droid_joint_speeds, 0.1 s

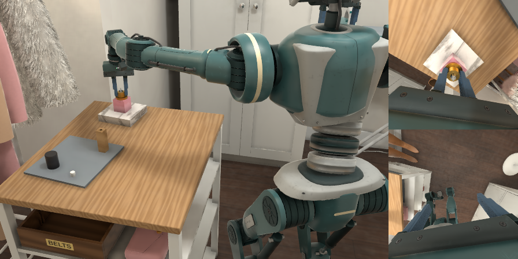R joints 145 54 -113 114 -53 98 -123, 347 -230 352, 0 0 -100, 0 -100 0, 110. L joints 91 54 -100 47 -83 83 -12, 540 527 104, 0 0 -100, 8 100 0, 27. Torso joints 352. Base. Camera -842 573 700, 85 -21 -49, -24 -97 0

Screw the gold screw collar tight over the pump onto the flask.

[0.00, 0.00, 0.00, 0.00, 0.00, 0.00, 0.00, 0.00, -0.04, 0.01, 0.08, 0.01, -0.05, 0.02, -1.80, 1.00, 0.000, 0.000, 0.000, 0.00]
